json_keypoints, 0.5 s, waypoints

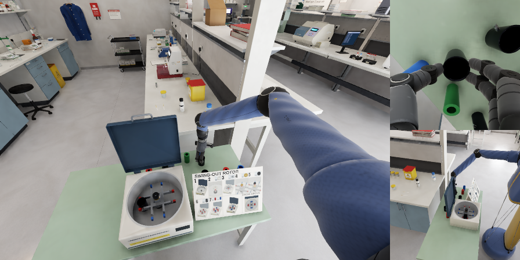R 882 -214 104, 1 0 -100, -87 50 -1, 42, tips 0 -32 176, 15 34 178, -15 31 178. Base. Head -11 40. Camera 143 -22 1020, 75 -14 -65, -19 -98 0
{"arm": {"points": [881.5, -213.6, 223.9, 909.3, -229.4, 104.1, 855.1, -198.4, 103.7], "thumb": [0.0, -32.3, 176.2], "index": [15.2, 33.8, 177.7], "middle": [-15.2, 31.4, 178.0]}, "base": [0.0, 0.0, 0.000], "head": [-0.192, 0.698]}

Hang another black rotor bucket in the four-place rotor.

{"arm": {"points": [873.0, -205.7, 272.4, 894.1, -218.8, 152.5, 851.9, -195.1, 152.2], "thumb": [0.0, -18.2, 172.0], "index": [15.2, 22.0, 174.7], "middle": [-15.2, 20.0, 175.1]}, "base": [0.1, -0.2, 0.000], "head": [-0.190, 0.698]}
